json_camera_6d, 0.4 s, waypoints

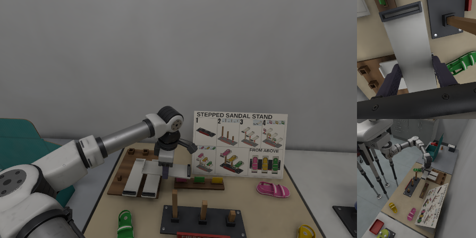R -46 186 638, -9 83 55, -6 55 -83, 57. Base. Camera 672, 0 -83 -56
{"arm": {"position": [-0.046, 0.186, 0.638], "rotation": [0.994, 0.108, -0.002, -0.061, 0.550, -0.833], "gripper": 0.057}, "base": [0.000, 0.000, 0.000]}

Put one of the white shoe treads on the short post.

{"arm": {"position": [0.027, 0.200, 0.603], "rotation": [0.870, 0.320, -0.375, -0.490, 0.474, -0.731], "gripper": 0.047}, "base": [0.000, 0.000, 0.000]}
